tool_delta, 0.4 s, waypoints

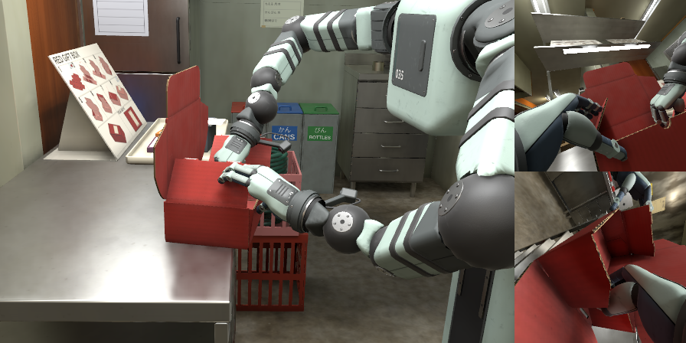R -68 370 989, -37 93 4, -28 -7 -96, 0, tips 12 34 104, 18 45 105, 3 42 104, -10 40 101. L -11 298 802, -54 44 72, 62 78 -1, 69, tips 13 2 106, 16 -79 107, 4 -80 106, -10 -82 102. Base. Camera 1244, 1 31 95, 100 -2 0

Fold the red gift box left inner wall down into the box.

R501500503500501499500t499527486i497476485m501493497r501497499 L504501515477510501512t500511496i503484496m500490500r500492500 B500500500
